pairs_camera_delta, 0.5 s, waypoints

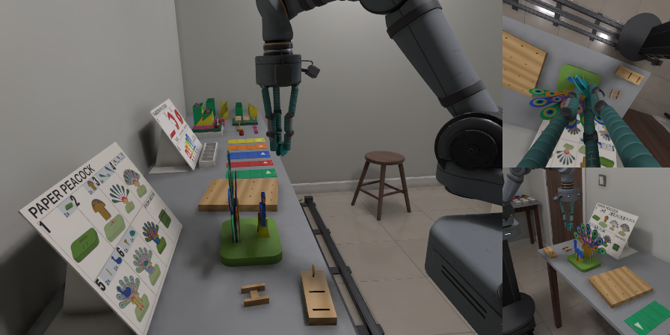R 67 -55 803, 4 95 31, 90 10 -42, 21. Base. Camera 476, -4 -95 -32

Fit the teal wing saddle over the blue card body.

position x=-45 y=+97 z=+54 rotation rx=-1.1 ry=-26.5 rz=-8.7 grip=-5
